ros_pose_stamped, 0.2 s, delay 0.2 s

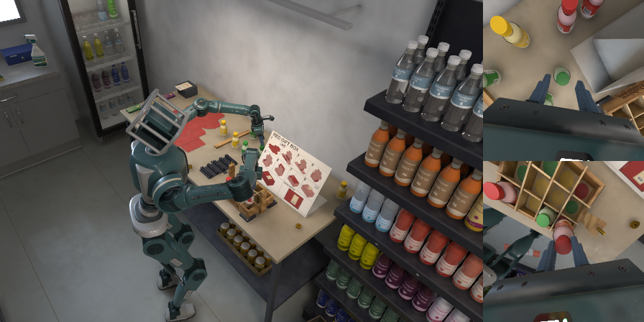R 439 -140 1039, 0 0 -100, 90 -44 0, 29. L 670 227 1006, 25 -12 -96, -42 -91 0, 48. Base. Camera -105 -1332 2331, 29 70 -65, 93 -36 3
right_pose: {position: {x: 0.4388, y: -0.1397, z: 1.0390}, orientation: {x: 0.848, y: 0.530, z: 0.002, w: 0.002}}
right_gripper: {position: 0.0286}
left_pose: {position: {x: 0.6697, y: 0.2275, z: 1.0061}, orientation: {x: 0.967, y: -0.213, z: 0.133, w: 0.030}}
left_gripper: {position: 0.0484}
base: {forward: 0.0000, left: 0.0000, turn_left: 0.000}

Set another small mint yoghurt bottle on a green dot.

right_pose: {position: {x: 0.4386, y: -0.1399, z: 1.0371}, orientation: {x: 0.848, y: 0.530, z: 0.002, w: 0.002}}
right_gripper: {position: 0.0261}
left_pose: {position: {x: 0.6704, y: 0.2270, z: 1.0009}, orientation: {x: 0.967, y: -0.214, z: 0.135, w: 0.029}}
